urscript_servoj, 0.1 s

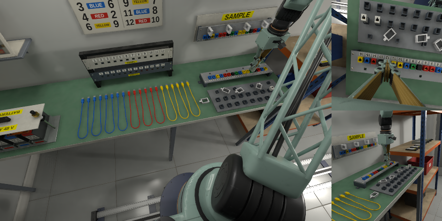R joints 40 46 96 0 38 140, 666 -524 923, 0 0 -100, 0 100 0, 0. Torso joints 162. Base. Camera 49 194 1579, 53 -12 -84, -22 -98 0
servoj([0.6904, 0.8079, 1.6766, 0.0052, 0.6568, 2.4476])
rq_move(255)
set_torso([0.162])
set_base([0.000, 0.000, 0.0000])

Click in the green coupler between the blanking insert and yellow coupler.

servoj([0.6730, 0.7905, 1.7026, 0.0057, 0.6493, 2.4644])
